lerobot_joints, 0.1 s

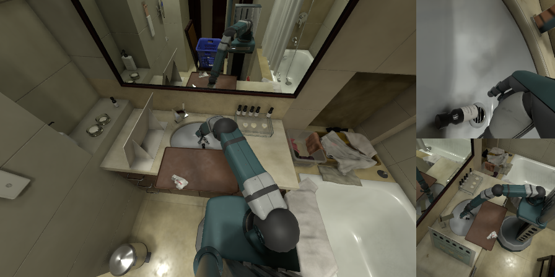R joints -29 78 66 9 -29, 632 311 711, 5 -31 -95, 60 77 -22, 70, tips 15 -11 123, 15 105 124, 6 44 75. Torso joints 688. Base. Head 8 55. Camera 12 183 1629, 57 8 -82, 14 -99 0
{"j1.pos": -28.8, "j2.pos": 78.4, "j3.pos": 65.7, "j4.pos": 9.0, "j5.pos": -29.0, "grip.pos": 73, "thumb_x.pos": 14.9, "thumb_y.pos": -11.1, "thumb_z.pos": 123.3, "index_x.pos": 14.9, "index_y.pos": 104.7, "index_z.pos": 124.0, "middle_x.pos": 5.8, "middle_y.pos": 43.9, "middle_z.pos": 74.7, "t1.pos": 687.5, "forward.pos": 0.0, "left.pos": 0.0, "turn_left.pos": 0.0, "pan.pos": 8.0, "tilt.pos": 54.9}

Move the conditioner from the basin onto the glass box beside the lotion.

{"j1.pos": -28.4, "j2.pos": 78.6, "j3.pos": 66.7, "j4.pos": 6.4, "j5.pos": -21.0, "grip.pos": 74, "thumb_x.pos": 14.9, "thumb_y.pos": -11.8, "thumb_z.pos": 123.7, "index_x.pos": 15.0, "index_y.pos": 104.6, "index_z.pos": 124.3, "middle_x.pos": 5.8, "middle_y.pos": 43.8, "middle_z.pos": 74.7, "t1.pos": 687.6, "forward.pos": 0.0, "left.pos": 0.0, "turn_left.pos": 0.0, "pan.pos": 8.0, "tilt.pos": 54.8}
